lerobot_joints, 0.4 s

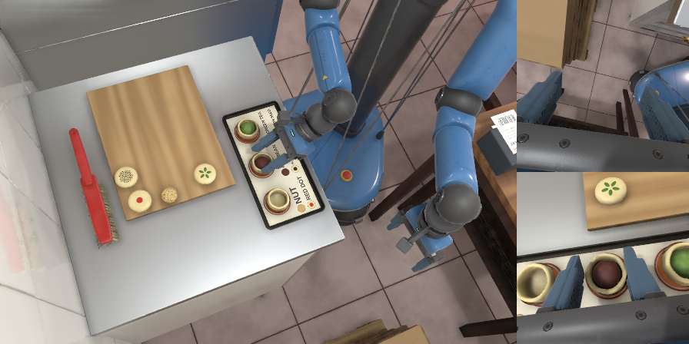R joints -40 6 96 -43 -84 -112, 519 -48 954, 62 -37 -69, -51 -86 0, 49. L joints 16 12 105 0 -109 135, 503 333 981, 12 3 -99, -49 -87 -9, 94. Torso joints 776. Base. Camera 955 122 1986, -36 -14 -92, -58 81 10
{"right_j1.pos": -39.7, "right_j2.pos": 5.7, "right_j3.pos": 95.6, "right_j4.pos": -43.1, "right_j5.pos": -84.3, "right_j6.pos": -111.6, "right_grip.pos": 52, "left_j1.pos": 15.6, "left_j2.pos": 11.8, "left_j3.pos": 105.0, "left_j4.pos": 0.1, "left_j5.pos": -109.5, "left_j6.pos": 134.5, "left_grip.pos": 100, "t1.pos": 776.4, "forward.pos": 0.0, "left.pos": 0.0, "turn_left.pos": 0.0}

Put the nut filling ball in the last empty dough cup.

{"right_j1.pos": -32.5, "right_j2.pos": 6.3, "right_j3.pos": 96.3, "right_j4.pos": -39.8, "right_j5.pos": -76.9, "right_j6.pos": -121.6, "right_grip.pos": 52, "left_j1.pos": 15.5, "left_j2.pos": 11.8, "left_j3.pos": 104.9, "left_j4.pos": 0.1, "left_j5.pos": -109.5, "left_j6.pos": 134.6, "left_grip.pos": 100, "t1.pos": 776.4, "forward.pos": 0.0, "left.pos": 0.0, "turn_left.pos": 0.0}
